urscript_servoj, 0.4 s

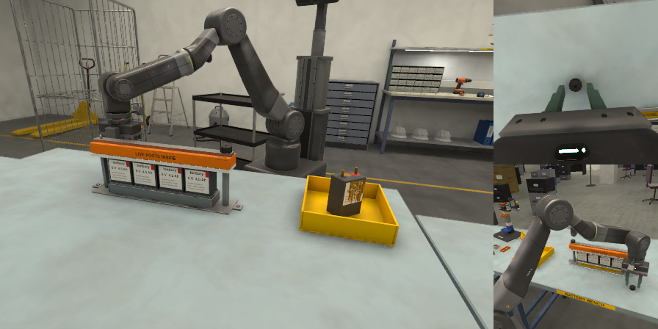R joints 15 48 62 0 69 -39, 633 -219 32, 0 0 -100, -40 91 0, 43. Torso joints 375. Base. Camera 1039 566 321, -75 -58 -33, -62 78 3
servoj([0.2577, 0.8419, 1.0847, -0.0005, 1.2124, -0.6744])
rq_move(156)
set_torso([0.375])
set_base([0.000, 0.000, 0.0000])

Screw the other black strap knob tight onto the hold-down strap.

servoj([0.2600, 0.8611, 1.1010, 0.0029, 1.1820, -0.6743])
